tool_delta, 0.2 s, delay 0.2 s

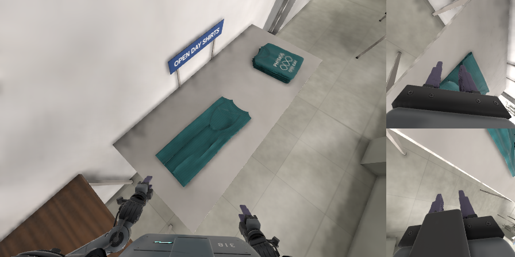R 246 768 -148, 0 88 47, 8 -47 88, 40. L -238 778 -10, 0 86 50, 7 -50 86, 40. Base. Head 2 69. Camera 1678, 0 93 36, 100 0 0

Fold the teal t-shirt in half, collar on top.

R500501500500500500500 L500501500500500500500 B462549424
